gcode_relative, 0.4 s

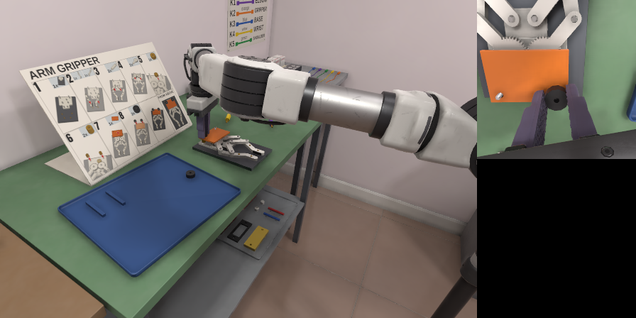R 868 -134 54, 0 0 -100, -22 98 0, 22. Base. Camera 362 499 467, 43 -73 -53, -85 -53 4

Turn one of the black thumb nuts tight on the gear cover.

G91 G1 X0.0 Y0.0 Z0.0 A0.0 B-0.1 C-5.3 S0.2
